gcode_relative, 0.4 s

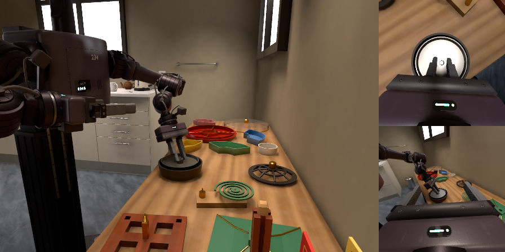R 392 -220 282, 33 94 -9, 95 -33 2, 110. L 439 66 58, 42 -26 -87, -52 -85 0, 23. Base. Camera 723 -651 363, -32 92 -24, 94 33 0

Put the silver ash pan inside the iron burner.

T2 G91 G1 X0.2 Y0.2 Z-25.1 A0.0 B0.0 C0.0 S0.0
